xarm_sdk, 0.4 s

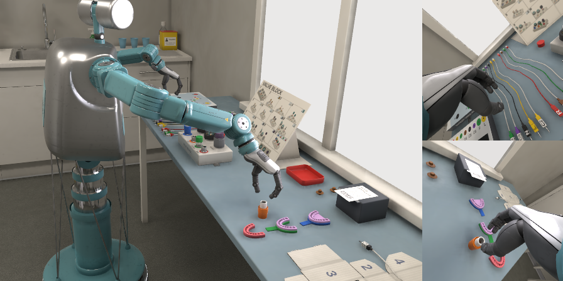R 473 -647 93, 0 0 -100, 59 -80 0, 36, tips 15 21 124, 24 73 126, 7 72 125. L 453 308 165, 0 0 -100, -100 0 0, 34, tips 15 -22 124, 24 -72 125, 6 -71 125. Base. Camera -139 -1689 716, 35 86 -36, 93 -36 3
right.set_servo_cartesian([472.9, -646.7, 92.6, 180.0, 0.0, 36.4])
right.set_gripper_position(320)
right.move_thumb(15.1, 21.4, 124.2)
right.move_index(23.8, 72.8, 125.7)
right.move_middle(6.8, 72.4, 125.5)
left.set_servo_cartesian([452.6, 308.1, 164.9, -180.0, -0.1, -89.9])
left.set_gripper_position(301)
left.move_thumb(14.6, -22.3, 124.1)
left.move_index(23.8, -71.6, 125.0)
left.move_middle(6.3, -71.0, 124.8)
base.move(0.0, 0.0, 0.0)

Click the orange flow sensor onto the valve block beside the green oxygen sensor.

right.set_servo_cartesian([471.8, -645.0, 57.5, 180.0, 0.1, 36.4])
right.move_thumb(14.8, 21.4, 124.2)
right.move_index(24.3, 73.4, 125.7)
right.move_middle(6.8, 73.1, 125.5)
left.set_servo_cartesian([452.6, 308.0, 164.8, -180.0, -0.1, -89.9])
left.set_gripper_position(302)
left.move_thumb(14.7, -21.8, 124.0)
left.move_middle(5.9, -70.5, 124.6)
base.move(0.2, 0.0, 0.0)
